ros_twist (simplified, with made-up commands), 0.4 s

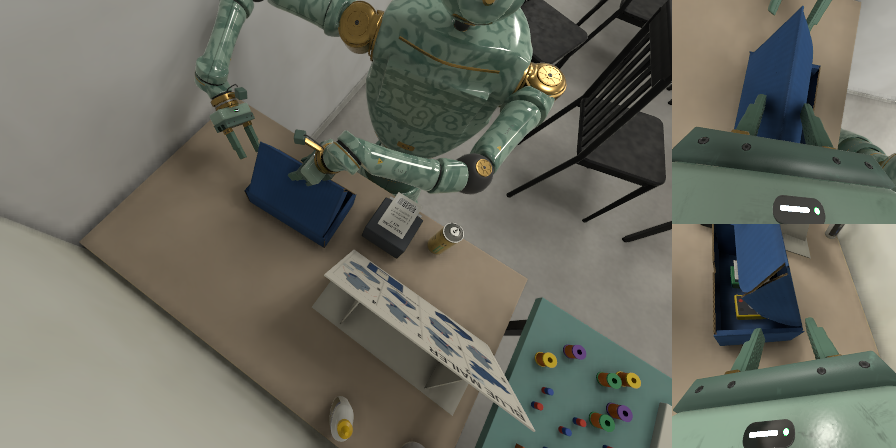R 446 -410 157, 48 65 -59, 84 -15 52, 58. L 460 -247 196, -5 -61 -79, -98 17 -7, 49. Base. Camera 828 -41 897, -35 -8 -93, -38 92 7

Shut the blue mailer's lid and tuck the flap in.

right_twist: {linear: {x: 0.159, y: -0.028, z: -0.048}, angular: {x: -0.15, y: 1.06, z: -0.12}}
right_gripper: {position: 0.024}
left_twist: {linear: {x: -0.031, y: 0.005, z: -0.033}, angular: {x: -0.08, y: -0.29, z: 0.00}}
left_gripper: {position: 0.048}
cmd_vel: {linear: {x: 0.000, y: 0.000}, angular: {z: 0.002}}
